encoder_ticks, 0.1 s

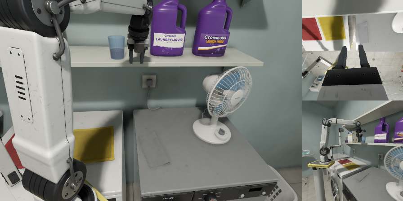R joints -14 3 93 11 73 -38, 516 136 437, 14 22 -97, 76 -65 -3, 29. Camera 40 -282 643, 70 50 -52, 60 -80 5
1889,2084,3101,2169,2883,1620,29

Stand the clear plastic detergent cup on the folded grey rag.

1868,2098,2996,2183,2939,1664,29
